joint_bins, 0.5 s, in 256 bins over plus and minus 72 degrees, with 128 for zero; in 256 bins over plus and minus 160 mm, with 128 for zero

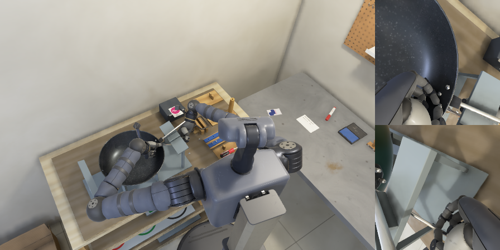R joints 61 -1 -66 36 102 -94 24, 470 73 111, -95 23 -22, 31 53 -79, 0, tips 18 41 105, 19 56 107, 7 45 63, -11 43 56, -22 42 51. L joints 28 67 -39 124 70 -61 125, 461 197 179, 14 -87 -48, -41 -49 77, 0, tips 17 -36 106, 19 -55 108, 7 -45 64, -10 -42 57, -22 -42 51. Torso joints 729. Base. Camera -417 386 1478, 58 -22 -78, -33 -94 2

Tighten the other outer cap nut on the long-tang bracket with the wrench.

122 144 129 162 121 146 143 0 128 128 128 128 128 128 128 128 128 128 128 128 128 128 128 147 113 124 106 160 87 164 11 128 130 129 128 124 129 128 129 131 128 129 130 127 128 129 128 128 128 128
